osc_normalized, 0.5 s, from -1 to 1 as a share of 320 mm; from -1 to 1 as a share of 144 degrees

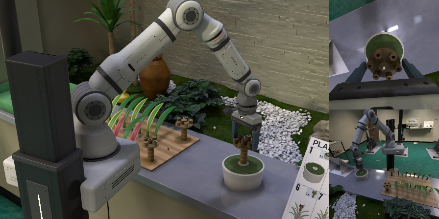R 488 -360 176, -1 0 -100, 44 90 0, 92. Base. Camera -988 -831 999, 80 44 -41, 47 -88 -2

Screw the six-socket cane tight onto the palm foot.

[0.000, 0.000, 0.001, -0.001, -0.003, 0.191, -0.67, 0.000, 0.000, 0.000]
